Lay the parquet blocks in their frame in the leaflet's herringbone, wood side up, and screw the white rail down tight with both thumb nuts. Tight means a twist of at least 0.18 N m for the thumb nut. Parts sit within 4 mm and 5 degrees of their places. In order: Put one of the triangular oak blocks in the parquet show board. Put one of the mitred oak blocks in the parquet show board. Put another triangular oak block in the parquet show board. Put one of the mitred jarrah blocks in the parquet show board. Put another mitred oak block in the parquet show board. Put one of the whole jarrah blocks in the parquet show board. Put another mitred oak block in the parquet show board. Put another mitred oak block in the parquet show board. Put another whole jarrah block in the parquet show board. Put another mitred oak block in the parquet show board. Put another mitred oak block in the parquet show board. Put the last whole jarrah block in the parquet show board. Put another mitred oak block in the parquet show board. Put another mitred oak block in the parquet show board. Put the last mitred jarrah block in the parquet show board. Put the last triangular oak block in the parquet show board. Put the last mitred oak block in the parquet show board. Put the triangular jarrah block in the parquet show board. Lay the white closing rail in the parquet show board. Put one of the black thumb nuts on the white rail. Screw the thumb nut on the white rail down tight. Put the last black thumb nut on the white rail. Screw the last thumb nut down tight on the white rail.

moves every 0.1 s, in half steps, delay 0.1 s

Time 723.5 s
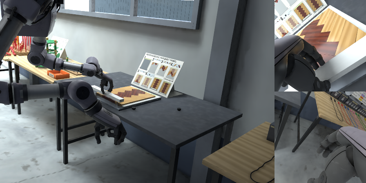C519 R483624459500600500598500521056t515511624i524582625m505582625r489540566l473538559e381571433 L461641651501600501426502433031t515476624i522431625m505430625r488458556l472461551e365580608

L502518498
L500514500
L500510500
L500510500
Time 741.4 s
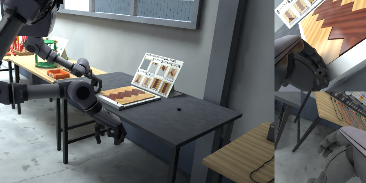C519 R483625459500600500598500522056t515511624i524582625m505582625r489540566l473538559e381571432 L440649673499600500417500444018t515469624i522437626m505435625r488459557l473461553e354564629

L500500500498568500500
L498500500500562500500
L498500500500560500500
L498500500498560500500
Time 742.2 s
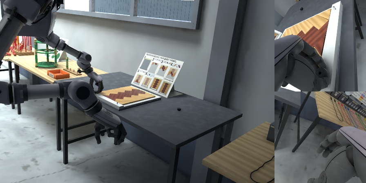C519 R483625459500600500598500521056t515511624i524582625m505582625r489540566l473538559e381572433 L440649673500600501407500536018t515470624i522438626m505436625r488458556l472461551e365553646

L500500502500596500500
L500500502498596502500
L502498500498558502500
hold
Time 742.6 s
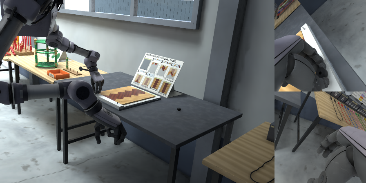C519 R483624459500600500598500521056t515511624i524582625m505582625r489540566l473538559e381572433 L440649674501600500443500582018t516470624i522438626m505437625r488458556l472461551e381560645

hold
hold
L500500500500548502500
L500500502500596500500
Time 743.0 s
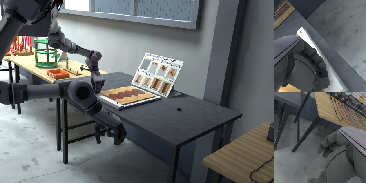C519 R482625459500600500598500521056t515511624i524582625m505582625r489540566l473538559e381571433 L440649674500600501455500589018t515470624i522438626m505436625r488458556l472461551e386561644

L502500502500614502500
L502500500500608502500
L502498500501570504500
L502498498501526504500
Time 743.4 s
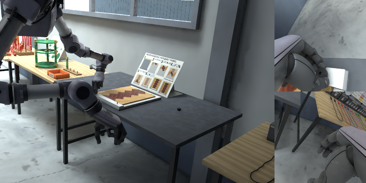C519 R483624459500600500598500521056t515511624i524582625m505582625r489540566l473538559e381572433 L440649674501600500524500597018t516470624i522438626m505436625r488458556l472461551e409564638

hold
hold
L502500500500492500500t500489497i500506498m500503499r500499500l500499500
L500500500500478500500t500496499i500502499m500501499
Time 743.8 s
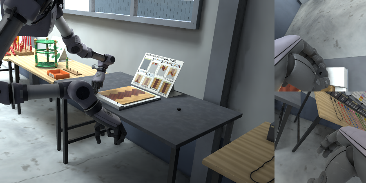C519 R483624459500600500598500521056t515511624i524582625m505582625r489540566l473538559e381571433 L440649674500600500524500597018t516470624i522438626m505437625r488458556l472461551e410564638

L500500500500440500500t500501500i500499500m500499500r500501500l500501500
L500500500502404500500r500501500l500501500
L500500500500388500500t500501500i500499500m500499500
L500500498500382498500m500499500
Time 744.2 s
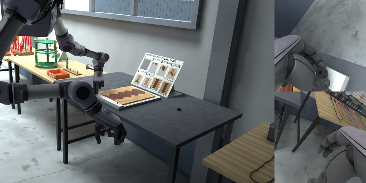C519 R483624459500600500598500522056t515511624i524582625m505582625r489540566l473538559e381571432 L440649674499600501466499594022t515472624i522436626m505435625r488458556l473461551e391562643

L500500500500382498500t500503500i500497500m500497500
L498498498500386498500t500504500i500497500
L500498498499402496500t500502500
L500500498499422496500i500498500r500501502l500500502
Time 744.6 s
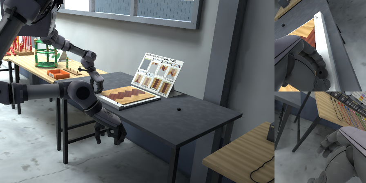C519 R483625459500600500598500522056t515511624i524582625m505582625r489540566l473538559e381571432 L440648673498600500409498540028t515476624i522433626m505432625r488458556l473461551e367554646

L500502500502428498500i500498499r500501505l500501505
L500500500502434498500m500499500r500501507
L502500500502438498500i500499500r500501506l500501505
L502500500502442498500r500500504
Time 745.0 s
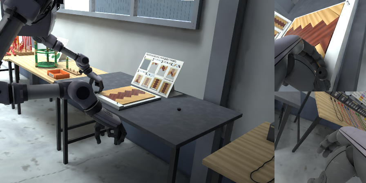C519 R483625459500600500598500521056t515511624i524582625m505582625r489540566l473538559e381571432 L440649674499600499400499492029t515475624i522431625m505431625r489460563l473462557e357554641

L502500500502442498500r500500503
L500500500502436500500l500500501
L502500500504430499500l500500501
L502500500504428499500
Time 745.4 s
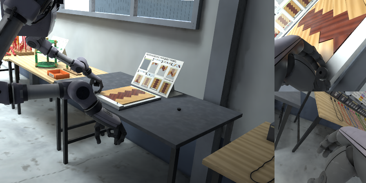C519 R483624459500600500598500521056t515511624i524582625m505582625r489540566l473538559e381571433 L440648673499600499415499448030t515475624i522431626m505431625r489460566l473462559e354562631

L502502502502416500500
L503502504502400500500
L502500502504386499500
L500498502504384501500
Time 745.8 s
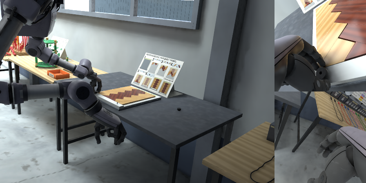C519 R483624459500600500598500521056t515511624i524582625m505582625r489540566l473538559e381572433 L440649674501600499469499405030t515475624i522431626m505431625r489460566l473462559e361574619

L500498502502382502500
L500500502500382502500
L500500502501384504500
L500500502501384504500
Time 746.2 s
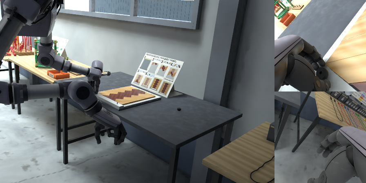C519 R483624459500600500598500521056t515511624i524582625m505582625r489540566l473538559e381572433 L440649674501600499552499415029t515475624i522431626m505431625r489460566l473462559e382582614

L502498502501384504500t500497500i500505500m500502501
L500498502501384504500t500495500i499506500m500504501
L498498500501412504500i499506500m500505500
L498496500501468504500t500496500i500504500m500506500
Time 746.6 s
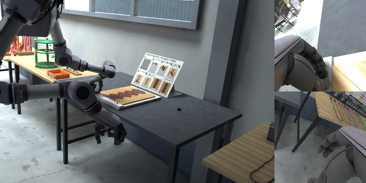C519 R483624459500600500598500521056t515511624i524582625m505582625r489540566l473538559e381571433 L441649674501600500597499476022t515471624i522435626m505434626r489460566l473462559e403579619

L498500498500526502500t500496500i500501499m500501499
L500500498500576500500t500496499i500504499m500503499r500500499
L500500498500606500500t500490497i499507498m500505498r500500497l500500498
L498500498500618502500t500487496i499509498m500507497
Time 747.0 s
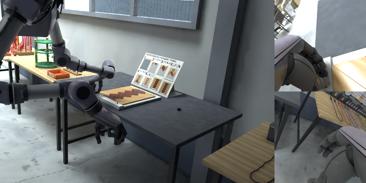C519 R483624459500600500598500522056t515511624i524582625m505582625r489540566l473538559e381571432 L441649674500600500577500436019t516470624i522437626m505436626r489460565l473462559e392582615

L500500498500616500500r500500497l500500497
L498500498500616500500t500486496i499509497m500507497r500500497
L498500498500618500500r500500497l500500498
L498500498500620498500r500500497l500500498
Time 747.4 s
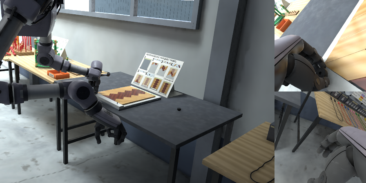C519 R483624459500600500598500522056t515511624i524582625m505582625r489540566l473538559e381571432 L441649674499600500503500400018t516470624i522438625m505436625r489460561l473462556e370579615

L498500498500620498500
L496500499500618498500r500499497l500499498
L496500499500604498500
L496498501500586498500r500499498l500499498
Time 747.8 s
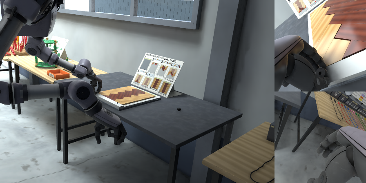C519 R483625459500600500598500522056t515511624i524582625m505582625r489540566l473538559e381571432 L441649673499600500428499431018t515470624i522438625m505436625r488459557l473462553e355566626

L498498500500578498500
L498500502500572498500m500507498r500499499l500499498
L498500502500564500500
L496500503498560502500
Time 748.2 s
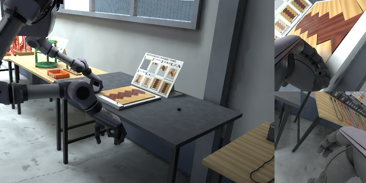C519 R483624459500600500598500522056t515511624i524582625m505582625r489540566l473538559e381571432 L440649673500600501403500477018t515470624i522438625m505436625r488458556l472461551e355558636

L496500503498558500500
L498500502500560500500
L498500502500568502500
L498500502498572500500
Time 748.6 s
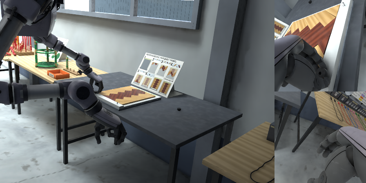C519 R483624459500600500598500521056t515511624i524582625m505582625r489540566l473538559e381571433 L440649673499600501402499522018t516470624i522438625m505436625r488458556l472460551e362553645

L498498502498580500500
L501500504498594500500
L501500504498598500500
L500498502498562500500
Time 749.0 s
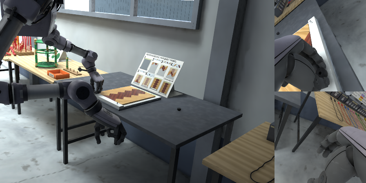C519 R483624459500600500598500521056t515511624i524582625m505582625r489540566l473538559e381572433 L440649674500600500436500577018t516470624i522438625m505437625r488458556l472460551e379559645

hold
L502500500500504502500
hold
hold
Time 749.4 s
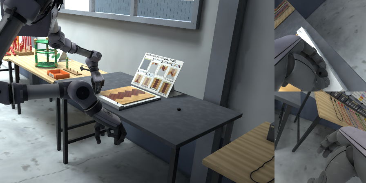C519 R483624459500600500598500521056t515511624i524582625m505582625r489540566l473538559e381571433 L440649673500600500444500583018t516470624i522438625m505437625r488458556l472460551e382560644

L500500502500548500500
L501500504500596500500
L503500504500616500500
L502500502500608502500
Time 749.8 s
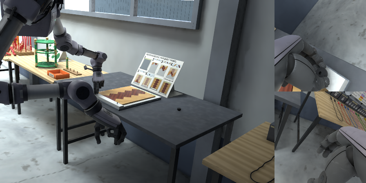C519 R483624459500600500598500521056t515511624i524582625m505582625r489540566l473538559e381572433 L440649674501600500495500600018t516469624i522437625m505436626r488458556l472460551e401564641

L502498500500570502500
hold
hold
L502500500500500502500
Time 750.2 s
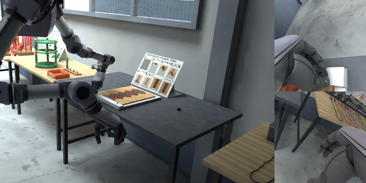C519 R483625459500600500598500521056t515511624i524582625m505582625r489540566l473538559e381572433 L440649674500600500526500597018t516470624i522438625m505436626r488458556l472460551e410564638

hold
hold
L502500500500494500500t499489497i500506499m500505498
L502500500500478500500t500496499i500502499m500502499
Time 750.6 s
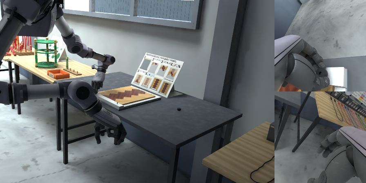C519 R483624459500600500598500521056t515511624i524582625m505582625r489540566l473538559e381571433 L440649674500600500524500597018t516470624i522437626m505436626r488458556l472460551e410564638

L500500500500442500500t500501500i500500499m500499500
L500500498502406500500i500499500
L500500500502390498500t500501500
L500500498500384498500i500499500m500499500
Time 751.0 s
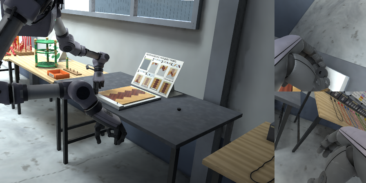C519 R483624459500600500598500522056t515511624i524582625m505582625r489540566l473538559e381571432 L440649674499600501466498594022t516472624i522435626m505435626r488458556l472460551e391563643

L500498498499382496500t500503500i500498500m500497500
L500498498499386496500t500504500i500496500m500496500
L498500498499404496500t500503500
L500500498500420498500t500501500r500501504l500501504
